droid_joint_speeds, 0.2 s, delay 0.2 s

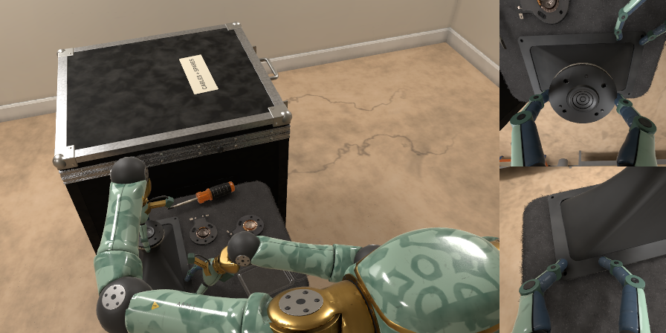R joints 48 -22 -65 63 37 -53 77, 350 305 753, 14 70 -70, 98 -20 0, 33, tips 0 -22 97, 0 22 97. L joints 71 62 -54 81 -104 99 -172, 441 364 848, 0 0 -100, -99 10 0, 63, tips 0 37 97, 0 -37 97. Torso joints 278. Camera -203 299 1617, 70 -17 -70, -27 -96 -3

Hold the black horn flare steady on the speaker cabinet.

[0.00, 0.00, 0.00, -0.01, 0.00, 0.00, 0.00, 0.60, 0.000, 0.000, 0.000, 0.000, 0.000, 0.000, -0.03, -0.02, 0.06, -0.01, -0.04, 0.07, 1.23, 0.12, 0.000, 0.022, -0.001, 0.000, -0.022, 0.000, 0.000]
